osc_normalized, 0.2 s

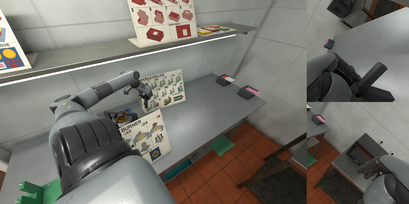R 511 -329 586, 0 0 -100, 100 0 0, 96, tips 17 -13 122, 29 106 123, 6 107 125, -18 107 121. L 431 624 209, 17 22 -96, -77 64 1, 14, tips 16 -29 123, 25 -59 125, 6 -59 124, -13 -42 56. Base. Head 54 43. Camera 99 69 768, 42 60 -68, 81 -58 0

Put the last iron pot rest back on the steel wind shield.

[0.000, 0.000, 0.000, 0.000, 0.000, 0.000, -1.00, 0.000, 0.000, 0.000, 0.000, 0.000, 0.000, 0.000, 0.000, 0.000, 0.000, 0.000, 0.000, -0.209, 0.195, 0.004, 0.001, 0.009, -0.015, 1.00, 0.000, 0.000, 0.000, 0.000, 0.000, 0.000, 0.000, 0.000, 0.000, 0.000, 0.000, 0.000, 0.000, 0.000, 0.000, 0.000, 0.000]
